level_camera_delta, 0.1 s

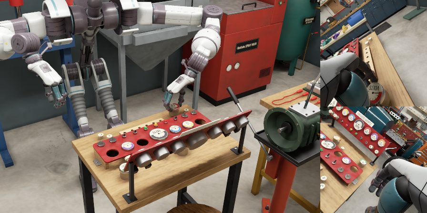R -410 735 1256, 0 100 0, 74 0 -67, 35, tips 21 30 153, 33 86 155, 9 86 154. L 96 918 1547, -2 100 -1, 78 2 63, 50, tips 22 -22 153, 33 -92 154, 9 -92 154. Base. Camera 1806, 1 51 86, 100 -3 0

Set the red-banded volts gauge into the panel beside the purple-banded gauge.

R499500500500500500501t500500500i500500500m500501500 L487461475500511500485t501483498i499509499m500510498 B500500500
